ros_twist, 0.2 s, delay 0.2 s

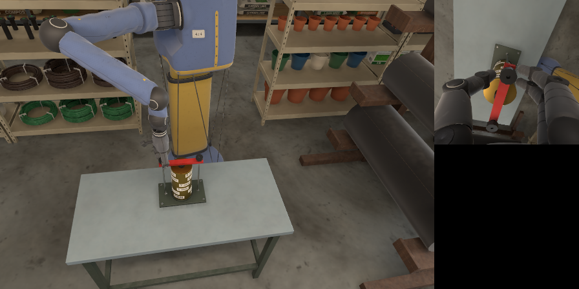R 673 -407 304, 0 0 -100, -100 0 0, 42, tips 0 -33 176, 15 31 178, -15 31 178. Base. Camera 1536 -563 1345, -61 31 -73, 37 93 8

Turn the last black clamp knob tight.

twist: {linear: {x: -0.002, y: 0.006, z: -0.004}, angular: {x: 0.00, y: 0.01, z: 1.81}}
gripper: {position: 0.041}
thumb: {thumb_x: 0.000, thumb_y: 0.000, thumb_z: 0.000}
index: {index_x: 0.000, index_y: 0.000, index_z: 0.000}
middle: {middle_x: 0.000, middle_y: 0.000, middle_z: 0.000}
cmd_vel: {linear: {x: 0.000, y: 0.000}, angular: {z: 0.00}}
